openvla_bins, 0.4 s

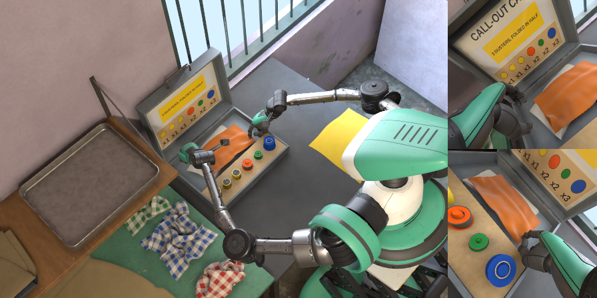R 165 -50 2080, 28 68 68, -84 -17 52, 0, tips 32 78 95, 29 110 121, 6 41 64, -10 37 58, -22 38 54. L -102 44 1948, 8 46 88, 60 69 -41, 40, tips 15 -19 124, 23 -74 126, 6 -74 125, -10 -40 66, -21 -39 60. Base. Camera 1751, -10 -55 -83

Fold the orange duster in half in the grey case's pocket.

131 131 126 128 128 128 0 128 128 128 128 128 128 128 128 128 128 128 128 128 128 128 128 128 128 128 128 128 104 128 128 128 128 128 128 128 128 128 128 128 128 128 128 128 128 128 128
